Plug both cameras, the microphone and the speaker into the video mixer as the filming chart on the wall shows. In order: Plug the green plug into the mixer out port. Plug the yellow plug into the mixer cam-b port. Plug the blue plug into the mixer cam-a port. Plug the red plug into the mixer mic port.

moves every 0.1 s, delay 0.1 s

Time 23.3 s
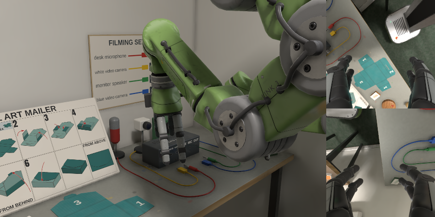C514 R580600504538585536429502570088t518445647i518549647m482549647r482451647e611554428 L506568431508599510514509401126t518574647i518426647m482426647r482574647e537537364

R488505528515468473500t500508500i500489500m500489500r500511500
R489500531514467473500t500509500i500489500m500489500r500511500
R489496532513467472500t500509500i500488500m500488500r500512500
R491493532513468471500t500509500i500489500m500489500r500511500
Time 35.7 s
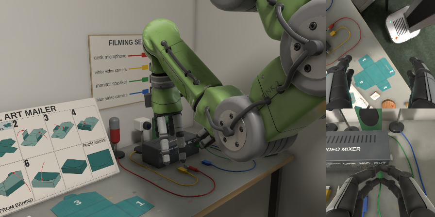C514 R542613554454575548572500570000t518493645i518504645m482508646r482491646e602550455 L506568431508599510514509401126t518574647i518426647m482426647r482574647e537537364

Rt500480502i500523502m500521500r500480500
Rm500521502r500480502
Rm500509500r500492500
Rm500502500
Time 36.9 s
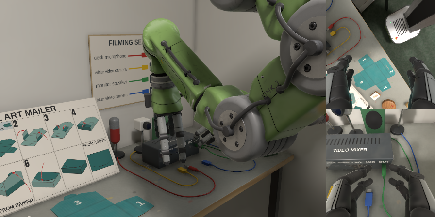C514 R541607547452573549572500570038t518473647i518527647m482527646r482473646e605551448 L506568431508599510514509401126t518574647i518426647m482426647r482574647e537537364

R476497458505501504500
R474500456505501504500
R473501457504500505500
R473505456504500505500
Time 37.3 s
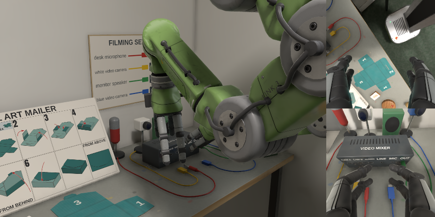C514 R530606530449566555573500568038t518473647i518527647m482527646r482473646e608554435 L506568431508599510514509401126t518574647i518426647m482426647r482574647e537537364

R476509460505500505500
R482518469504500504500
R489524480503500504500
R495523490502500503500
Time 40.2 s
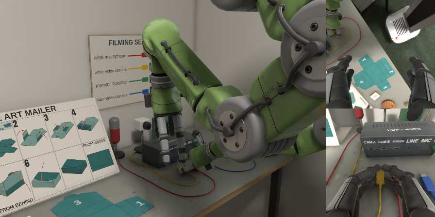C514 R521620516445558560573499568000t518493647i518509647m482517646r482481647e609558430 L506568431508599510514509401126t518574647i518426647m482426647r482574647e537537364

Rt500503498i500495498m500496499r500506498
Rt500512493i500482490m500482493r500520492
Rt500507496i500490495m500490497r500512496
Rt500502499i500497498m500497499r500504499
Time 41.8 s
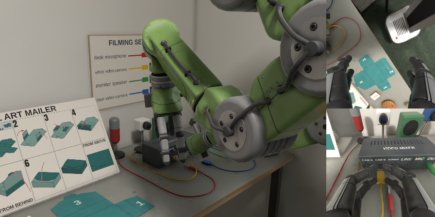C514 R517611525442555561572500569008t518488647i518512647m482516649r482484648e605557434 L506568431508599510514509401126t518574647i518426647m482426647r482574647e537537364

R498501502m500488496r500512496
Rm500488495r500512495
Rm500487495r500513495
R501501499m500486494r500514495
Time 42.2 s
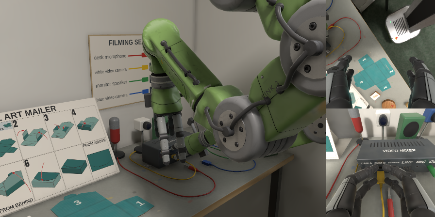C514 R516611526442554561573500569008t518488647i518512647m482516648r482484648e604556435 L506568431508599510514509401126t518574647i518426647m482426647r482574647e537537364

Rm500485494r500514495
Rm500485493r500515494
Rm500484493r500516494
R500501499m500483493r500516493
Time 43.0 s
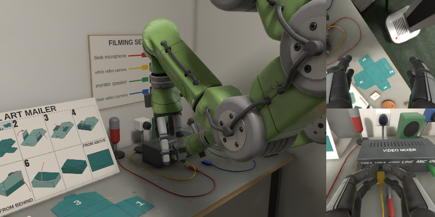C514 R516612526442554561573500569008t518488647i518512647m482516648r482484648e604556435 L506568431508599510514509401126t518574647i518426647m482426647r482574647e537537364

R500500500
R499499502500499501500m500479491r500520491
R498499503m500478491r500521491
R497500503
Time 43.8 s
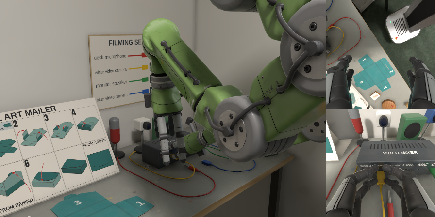C514 R514611528441554560572500570008t518488647i518512647m482516647r482485647e603556437 L506568431508599510514509401126t518574647i518426647m482426647r482574647e537537364

R495500505r500524489
R494500506m500474489
R494500507m500474488r500525489
R493500508m500473488r500526488
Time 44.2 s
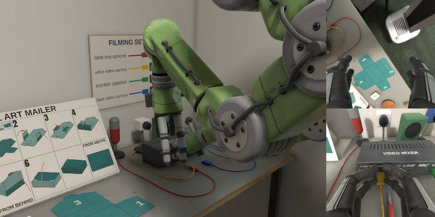C514 R514611528442555560572500569008t518488647i518512647m482515647r482485647e602556438 L507568431507599510514509401126t518574647i518426647m482426647r482574647e537537364

R492500509
R491501509m500476489r500524489
R492501508m500498500r500501501
Rm500505502r500495502
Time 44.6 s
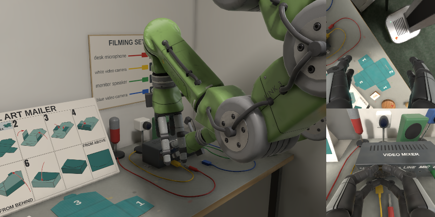C514 R513611529441554560572500570007t518489646i518511646m482505644r482494644e601556439 L507568430507599510514509401126t518574647i518426647m482426647r482574647e537537364

R493500507m500507502r500494502
R495500506i500501502m500506502
R496500504m500504501
R498500503t501499501
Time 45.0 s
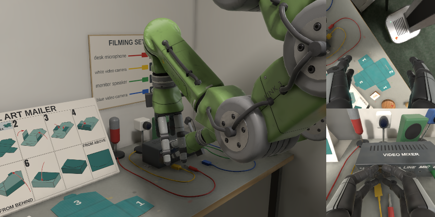C514 R513611529441554561572500570007t518488646i518511646m482511646r482488646e601556439 L507568431507599510514509401126t518574647i518426647m482426647r482574647e537537364

R499500501t501499501i500502502
R500500500
R500500499
hold
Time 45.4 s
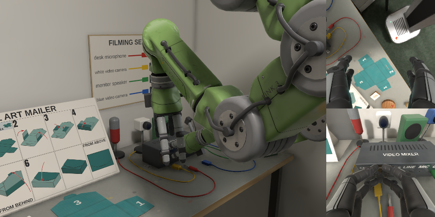C514 R514611529441554560572500570007t519488647i518511647m482512646r482488646e602556438 L506568431508599510514509401126t518574647i518426647m482426647r482574647e537537364

Ri500503501
hold
Ri500503501
R501501498500499499500t500493500i500510501m500506500r500494500
R503501494499498499500t500486500i500516500m500510500r500490500
R506503490499496499500t500489500i500515500
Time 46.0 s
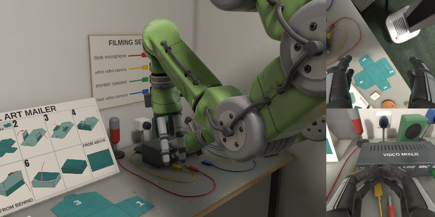C514 R514611529441554560572500570011t519486647i518513647m482513646r482487646e602556438 L506568431508599510514509401126t518574647i518426647m482426647r482574647e537537364

R506504490499494499500t500496499i500505499r500494500
R505505491499494499500i500499499
R504507493498494498500t500501500
R502510495498495498500i500498500
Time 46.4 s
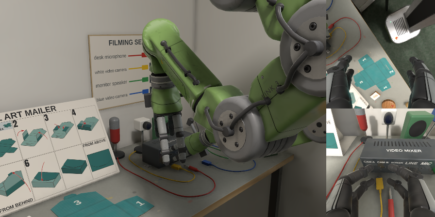C514 R516613524438556554566500575031t519477646i518524647m482522646r482478646e605557436 L506568431508599510514509401126t518574647i518426647m482426647r482574647e537537364

R501511498499496499500
R501513499
R501514499500499500500
R501512499
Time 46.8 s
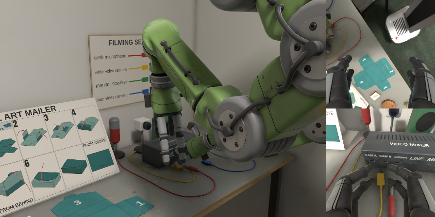C514 R516618523436558551562500578030t519477647i518523647m482522646r482478646e604557437 L506568431508599510514509401126t518574647i518426647m482426647r482574647e537537364

R501510499
R501509499
R500506500
R500503500
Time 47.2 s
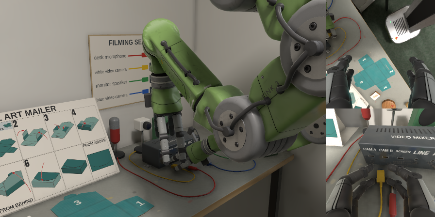C514 R516621523436558551562500578030t519477647i518523647m482522646r482478646e603558438 L506568431508599510514509401126t518574647i518426647m482426647r482574647e537537364

R501503499
Rm500501501
hold
Rt500501500i500499500
Rt500505500i500495500m500495500r500504500
Rt500505500i500495500
Rt500505500i500495500m500495500r500504500
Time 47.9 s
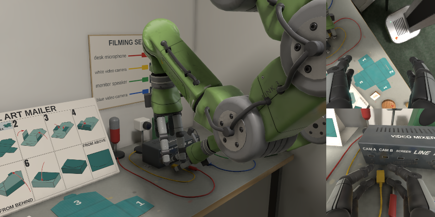C514 R516621524436558551562500578027t519479647i518522647m482521647r482478646e603558438 L506568431508599510514509401126t518574647i518426647m482426647r482574647e537537364

Rt500505500i500495500m500495500r500504500
Rt500505500i500495500m500495500r500504500
Rt500505500i500495500m500494500r500504500
Rt500505500i500495500m500499500r500499500
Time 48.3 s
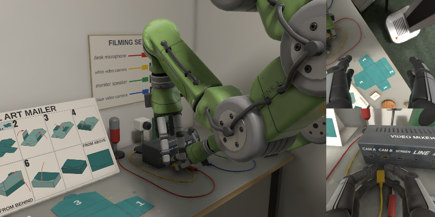C514 R516621524436558551562500578014t519485647i518515647m482518647r482483647e603558438 L506568431508599510514509401126t518574647i518426647m482426647r482574647e537537364

Rt500505500i500495500m500499499r500499500
Rt500505500i500494500
Rt500505500i500494500
Rt500504500i500494500
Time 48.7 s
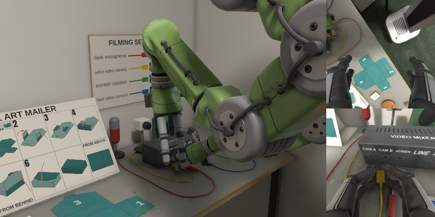C514 R516621524436558551562500578000t519492647i518509647m482518647r482482647e603558438 L506568431508599510514509401126t518574647i518426647m482426647r482574647e537537364

Rt500507496i500489494m500487495r500512495
Rt500517489i500475484m500472487r500527487
Rt500510494i500486491m500483493r500517493
Rt500502499i500497498m500494499r500505499
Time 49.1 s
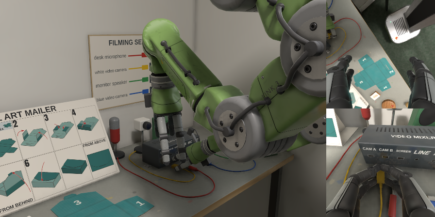C514 R516621524436558551562500578000t519495646i518505646m482516646r482484646e603558438 L506568431508599510514509401126t518574647i518426647m482426647r482574647e537537364

Rt499500499i500499499m500496499r500503499
Rr500504499
Rt500500499i500498499
hold
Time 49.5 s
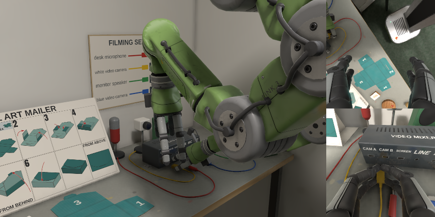C514 R516621523436558551562500578000t518493645i518507646m482516646r482483646e603558438 L506568431508599510514509401126t518574647i518426647m482426647r482574647e537537364

Rt500501500
Rt500502500
Rt500508497i500489495m500487495r500513495
Rt500510496i500486493m500484494r500517494
Rt500502499i500496498m500494498r500506498
Rt500500499i500499499m500496499r500504499
hold
hold
Rt500501500
hold
Rt500502500
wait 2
Ri500497500
R501502499
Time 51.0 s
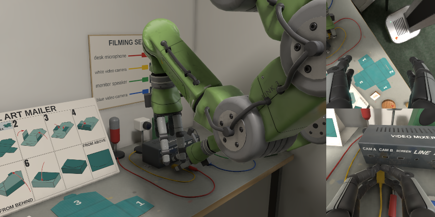C514 R516621523436558551562500578000t519494646i518507645m482516646r482483646e603558438 L506568431508599510514509401126t518574647i518426647m482426647r482574647e537537364

R501499499500501500500t500499500i500499500r500505499
R501494499501503501500t500497500i500503500m500496500r500505500
R501485499501505502500t500495500i500505500
R501479500502506502500t500496501m500494500r500506500
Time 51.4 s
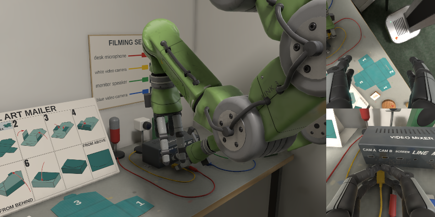C514 R516620523437557553564500577001t519491646i518508646m482517647r482483647e604557437 L506568431508599510514509401126t518574647i518426647m482426647r482574647e537537364

R503479502502507502500i500503501r500507499
R504485503502507502500m500492499r500508499
R502493505501505501500m500491498r500509498
R499500505501503501500m500490497
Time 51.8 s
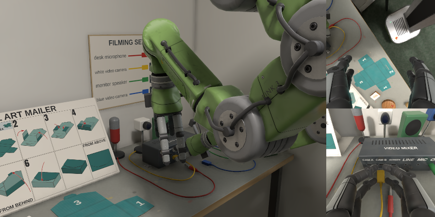C514 R517612525441554560571500570008t519488647i518512647m482517649r482484649e605556434 L506568431508599510514509401126t518574647i518426647m482426647r482574647e537537364

Rm500490497r500510497
Rm500489496r500511496
Rm500488496r500512496
Rm500487495r500512495
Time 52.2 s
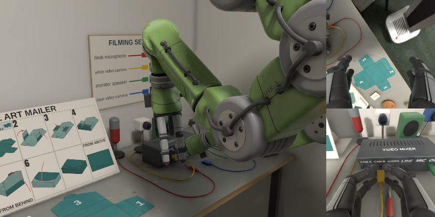C514 R517612526442554561572500569008t519488647i518512647m482516648r482484648e605556435 L506568431508599510514509401126t518574647i518426647m482426647r482574647e537537364

Rr500513495
Rm500486495r500514495
Rm500485494r500515494
Rm500484494
R499501500m500484493r500516493
R498500501m500483493r500517493
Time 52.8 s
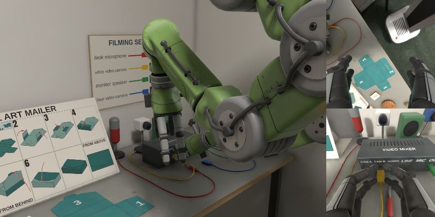C514 R517612526442554561572500569008t519488647i518512647m482516648r482484648e605556435 L506568431508599510514509401126t518574647i518426647m482426647r482574647e537537364

R498500501m500482493
R498501501500500499500m500482492r500518492
R498502501m500481492r500519492
R498501502m500480491
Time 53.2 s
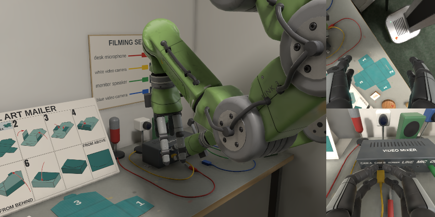C514 R516612526442554561572500569008t519488647i518512647m482516648r482484648e604556436 L506568431508599510514509401126t518574647i518426647m482426647r482574647e537537364

R498500502r500520491
R498500502m500479491r500521491
R498500502m500479490r500521490
R498500503m500478490r500522490
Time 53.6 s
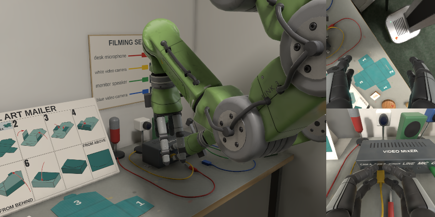C514 R515612527442554561572500569008t519488647i518512647m482516648r482484648e603556437 L506568431508599510514509401126t518574647i518426647m482426647r482574647e537537364

R497500503m500477490
R497500503m500477490r500523490
R496500504m500476489r500524490
R496500505r500524489
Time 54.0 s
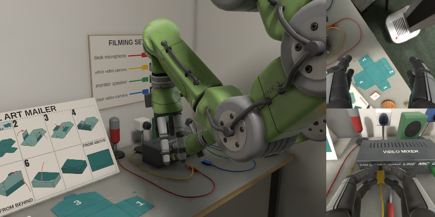C514 R514612528442555561572500569008t519488647i518512647m482516647r482484647e602556437 L506568431508599510514509401126t518574647i518426647m482426647r482574647e537537364

R495499505m500475489r500525489
R495498505m500474489r500526489
R494498506m500474488
R493498507m500473488r500527488
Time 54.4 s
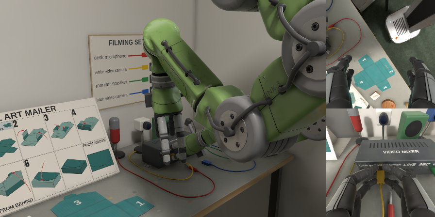C514 R514613528442555560572500569008t519488647i518512647m482515647r482485647e601555438 L506568431508599510514509401126t518574647i518426647m482426647r482574647e537537364

R493499507
R494499507m500472487r500528488
Rr500528487
Rm500471486r500529487
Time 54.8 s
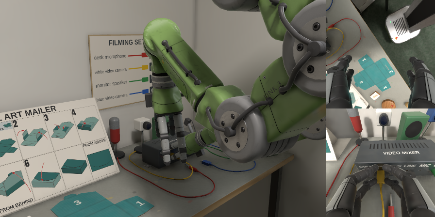C514 R513612529442555560572500569008t518488647i518512647m482515647r482485647e600555439 L507568431507599510514509401126t518574647i518426647m482426647r482574647e537537364

R495499505r500530487
R496499504m500470486r500530486
R498499503r500531486
R499499501m500469485
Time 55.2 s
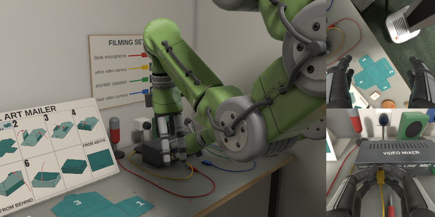C514 R513612529442555561572500569008t518488647i518512647m482515647r482485647e601555439 L506568431508599510514509401126t518574647i518426647m482426647r482574647e537537364

R500499500m500468485r500532485
R501499498
Rm500467484r500533484
R501500499m500466483
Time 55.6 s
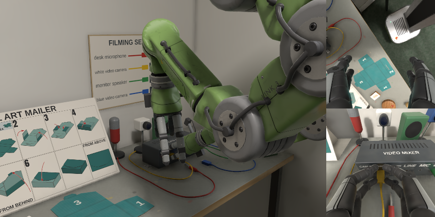C514 R514612528442554561572500569008t519488647i518512647m482516648r482485648e601555438 L506568431508599510514509401126t518574647i518426647m482426647r482574647e537537364

Rm500466482r500534483
Rm500465482r500534482
Rm500465481
Rr500535481
Rm500464480
R502500499r500536480
Rm500463479
Rr500537479
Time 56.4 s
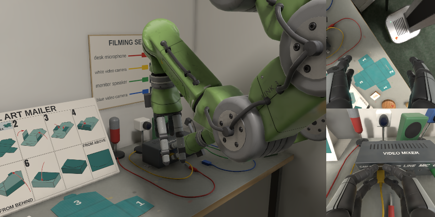C514 R514612528442554561572500569008t519488647i518512647m482515648r482485648e602555438 L506568431508599510514509401126t518574647i518426647m482426647r482574647e537537364

Rm500463479
Rm500463478r500537478
Rt500492500i500508500m500498499r500501499
Rm500508500r500492500
Rm500510500r500490500
Rm500510500r500490500
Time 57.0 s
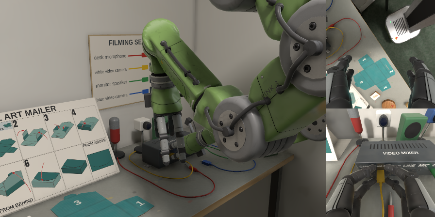C514 R514612528442554561572500569022t519481647i518519647m482521648r482479648e602555437 L506568431508599510514509401126t518574647i518426647m482426647r482574647e537537364

Ri500501500m500502500r500498500
Rm500496499r500504499
hold
Rm500496499r500504499
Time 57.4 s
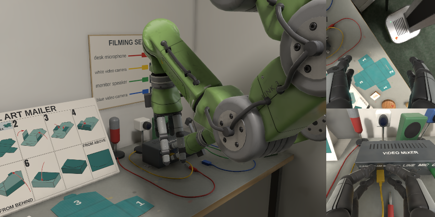C514 R514612528442554561572500569024t519480647i518520647m482522648r482477648e602555438 L506568431508599510514509401126t518574647i518426647m482426647r482574647e537537364

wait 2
R500499499t500496500i500504500m500504500r500497500
R501497499t500493500i500507500m500507500r500493500
R504492498500501500500
R508488498
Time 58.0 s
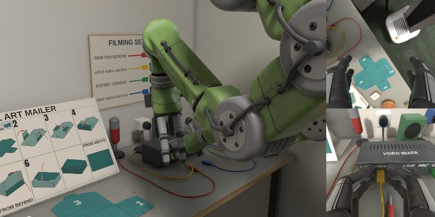C514 R514611528442554561572500569033t519475647i518524647m482524647r482476647e603555437 L506568431508599510514509401126t518574647i518426647m482426647r482574647e537537364

R518487498499501500500
R529488501499501499500
R539492504499502499500
R545497507499502499500
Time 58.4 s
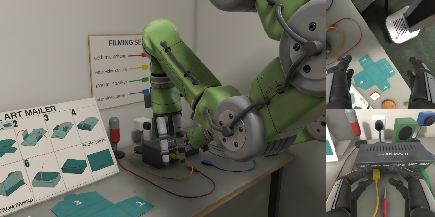C514 R523605528444555561573500568038t519473647i518527647m482527647r482473647e609555432 L506568431508599510514509401126t518574647i518426647m482426647r482574647e537537364

R548503508499502499500
R546508508499502499500
R535517506499502499500
R523524503499502499500
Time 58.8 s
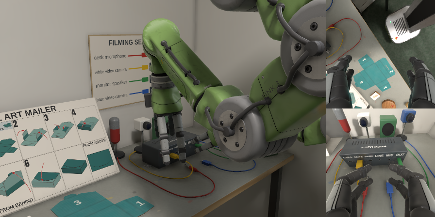C514 R542607531446557562575500566038t519473647i518527647m482527647r482473647e614556427 L506568431508599510514509401126t518574647i518426647m482426647r482574647e537537364

R512523501
R504517500500501499500
R501509500
hold
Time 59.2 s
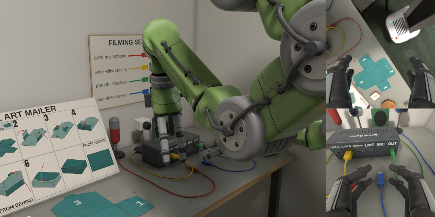C514 R546615532447558562576500565038t519473647i518527647m482527647r482473647e614557428 L506568431508599510514509401126t518574647i518426647m482426647r482574647e537537364

hold
hold
R500501499
R500502500t500504500i500497500m500496500r500504500
R499508501500498500500t500506500i500494500m500494500r500506500
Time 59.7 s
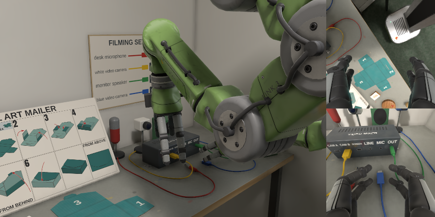C514 R547616532448558562576500565038t519473647i518527647m482527647r482473647e614557428 L506568431508599510514509401126t518574647i518426647m482426647r482574647e537537364

R499513501500495501500t500506500
R500513501500495501500t500506500i500494500m500494500r500506500
R501510500500497500500t500506500i500494500m500494500r500506500
R500507499t500506500i500494500m500494500r500506500
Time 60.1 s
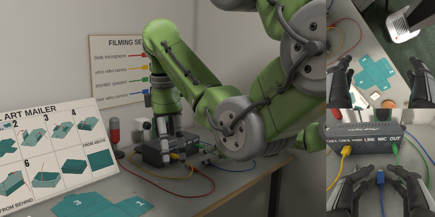C514 R546620533444558559573500569023t519481647i518520647m482520647r482480647e613559430 L506568431508599510514509401126t518574647i518426647m482426647r482574647e537537364

R500505499t500506500i500494500m500494500r500506500
Rt500506500i500494500m500499500r500501500
R501503499t500506500i500494500m500499499r500501499
Rt500506500i500494500
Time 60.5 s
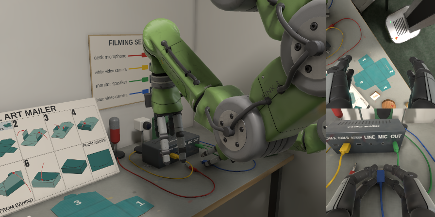C514 R546621533444558559572500569010t519488647i518514647m482517648r482483648e613559431 L506568431508599510514509401126t518574647i518426647m482426647r482574647e537537364

Rt500506499i500494499
Rt500505500i500494500
Rt500503498i500495497m500494498r500506498
Rt500512493i500482490m500480492r500520492
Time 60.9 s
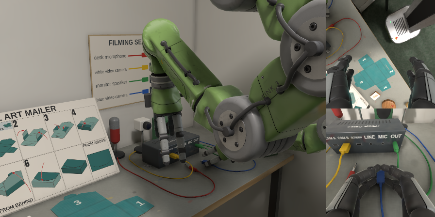C514 R546621533444558559572500569000t519494647i518508647m482517647r482482647e613559431 L506568431508599510514509401126t518574647i518426647m482426647r482574647e537537364

Rt500506496i500490494m500488496r500512496
Rt500501499i500497499m500495499r500505499
Ri500498499
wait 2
R500498499t500501499i500498499
R500493499t500498500i500501500m500495499
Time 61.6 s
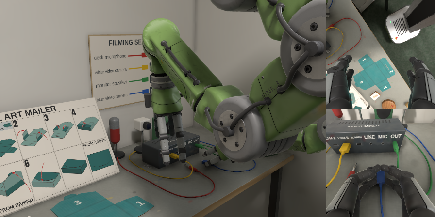C514 R546621532444558559572500569000t519494646i518507646m482516647r482483647e613559431 L506568431508599510514509401126t518574647i518426647m482426647r482574647e537537364

R500482500t500495501i500504501m500495500r500505500
R499473499501500501500t500495501i500504501
R492467495m500494499r500506499
R483468490501500501500i500502500m500493498r500507498
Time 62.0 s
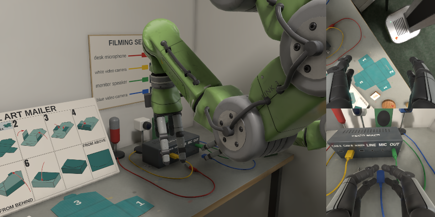C514 R545613532444558559572500569005t519489647i518510647m482517648r482483648e614558429 L506568431508599510514509401126t518574647i518426647m482426647r482574647e537537364

R471479486501500501500r500508498
R462492483m500492498r500509498
R458500481501500501500m500491497r500510497
R457501481m500490497r500511497
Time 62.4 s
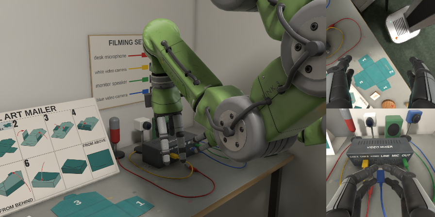C514 R530605526443556560573500569008t519488647i518512647m482517648r482484648e612555428 L506568431508599510514509401126t518574647i518426647m482426647r482574647e537537364

R458502480501499501500m500489496r500511496
R460503481501499501500m500488496r500512496
R468510487m500487496
R476516494500500501500m500486495r500513495
